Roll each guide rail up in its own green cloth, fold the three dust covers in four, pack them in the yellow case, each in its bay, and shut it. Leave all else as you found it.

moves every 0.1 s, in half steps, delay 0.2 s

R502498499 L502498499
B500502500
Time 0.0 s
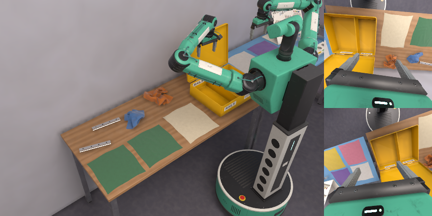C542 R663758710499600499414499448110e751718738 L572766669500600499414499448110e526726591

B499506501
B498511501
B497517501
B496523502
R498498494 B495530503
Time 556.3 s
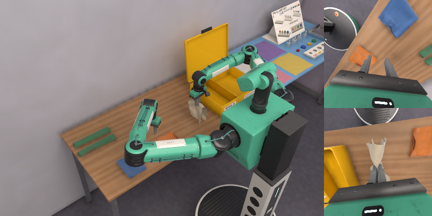C542 R560831631500600500423500436003e643766668 L485835564501600500408501539040e472769473

R515470551
R517472552500504500500
R517476552501504502500
R518480554501504502500e530492503
R518486554500504500500e527496503
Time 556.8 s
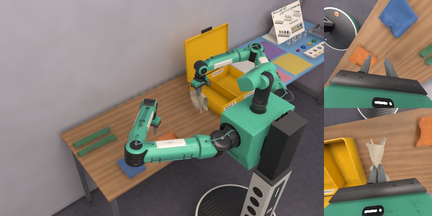C542 R563824645500600500421500438003e652764669 L485835564501600500408501539040e472769472

R518492554500504500500e524500503
R518496554
R519498558
R519500561498500501500
R519500564
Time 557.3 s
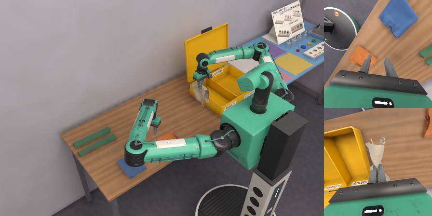C542 R568823661499600499420499440003e660764670 L485835564501600500408501539040e472769472

R519502564500500503500
R520502565500500503500
R521502564500500503500
R523502562e514504501
R526504560498500501500e514506501
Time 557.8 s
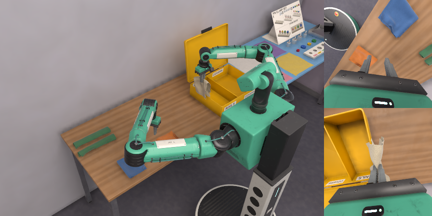C542 R572823678497600498420497440003e666767671 L485835564501600500408501539040e472769472

R526504554e514508501
R530506549500500503500e517508501
R533506546500500503500
R534510539498502504500
R535516536
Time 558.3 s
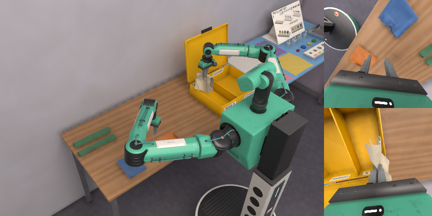C542 R579825693496600497420495440003e672769671 L485835564501600500408501539040e472769472

R535526533497500503500
R536534532497500503500
R536538532498500504500
R538538531498500504500
R536536529498500504500e516516500
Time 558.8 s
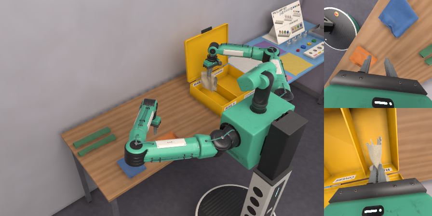C542 R589833703492600495420491441003e680775671 L485835564501600500408501539040e472769472

R537532526497500505500
R535526525
R535520525497500503500
R537516524497500503500
R535516522498500504500
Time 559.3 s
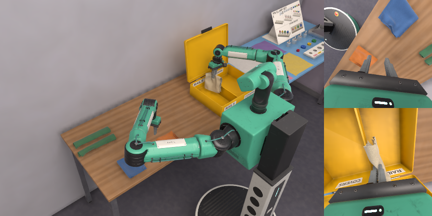C542 R599842711489599492421486441003e686779670 L485835564501600500408501539040e472769472

R533516522498500504500
R531516520497500505500
R531518520
R531520520497500503500e506504500
R528522520497500503500
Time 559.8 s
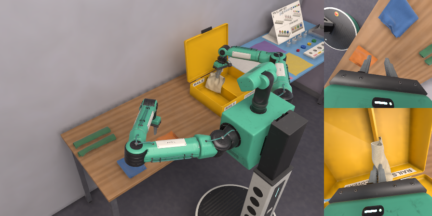C542 R608847717485598489421482441003e691783669 L485835564501600500408501539040e472769472

R527522519498500504500
R527526516498500504500
R525524516498500504500
R515512508
R506502500
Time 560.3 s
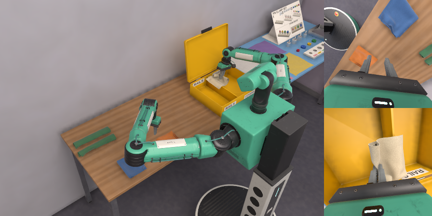C542 R615855723482597487422477442003e693785669 L485835564501600500408501539040e472769472

R502498499500500500500
hold
hold
R500496497
hold
